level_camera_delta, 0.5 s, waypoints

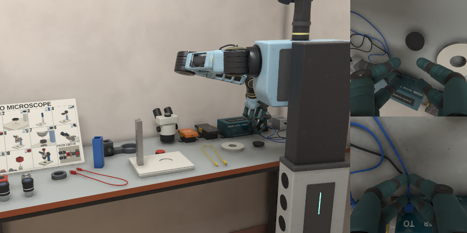R 421 563 1864, -5 98 20, -93 3 -38, 0, tips 18 -8 133, 19 6 133, -19 9 132, -19 -8 131. L 377 456 1700, 19 91 38, -83 36 -44, 22, tips 19 19 131, 19 -19 131, -19 -19 131, -19 19 131. Base. Camera 607, 0 25 97, 100 1 0

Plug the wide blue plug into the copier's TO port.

R499500504500500500500t500514493i500480489m500483491r500516492 L499501501500500500500t500500500i500500500m500500500r500499500 B500500500
